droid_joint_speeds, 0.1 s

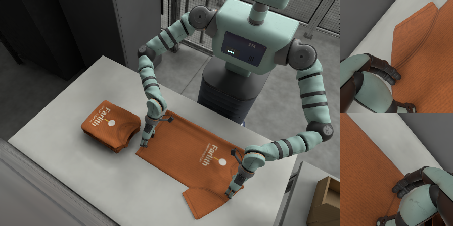R joints 53 46 -55 89 54 -73 78, 585 -193 14, 0 0 -100, 100 0 0, 45, tips 12 10 105, 17 68 105, 3 68 105. L joints 50 50 -51 90 56 -71 72, 584 232 17, 0 -1 -100, -100 0 0, 44, tips 13 -11 104, 18 -67 105, 3 -68 105. Torso joints 257. Base. Camera 947 128 1028, -46 -27 -85, -52 85 2

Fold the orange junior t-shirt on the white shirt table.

[0.00, 0.00, 0.00, 0.00, -0.01, 0.00, 0.01, 0.45, 0.000, 0.000, 0.000, 0.000, 0.000, 0.000, 0.000, 0.000, 0.000, 0.00, -0.02, 0.00, -0.03, -0.01, 0.02, -0.02, 0.46, 0.000, 0.000, 0.000, 0.000, 0.000, 0.000, 0.000, 0.000, 0.000, 0.000, 0.000, 0.000, 0.00]
